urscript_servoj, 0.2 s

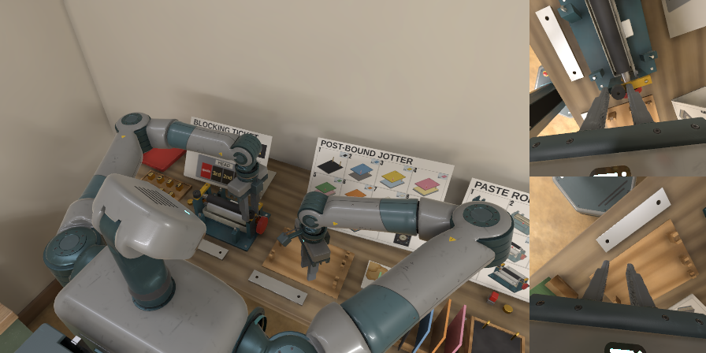R joints 103 35 -110 133 -91 74 -39, 434 -139 85, 0 0 -100, 71 71 0, 34. L joints 91 31 -89 116 -89 91 163, 522 99 119, 0 0 -100, 98 -20 0, 35. Torso joints 671. Base. Camera -123 -306 992, 64 35 -68, 46 -89 -2
servoj([1.8030, 0.6185, -1.9224, 2.3238, -1.5826, 1.2875, -0.6834]) # right
rq_move(187) # right
servoj([1.5827, 0.5384, -1.5478, 2.0174, -1.5507, 1.5943, 2.8525]) # left
rq_move(185) # left
set_torso([0.671])
set_base([0.000, 0.000, 0.0000])

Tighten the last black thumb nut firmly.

servoj([1.5825, 0.5398, -1.5472, 2.0160, -1.5494, 1.5946, 2.8521]) # left
set_base([0.000, 0.000, 0.0001])
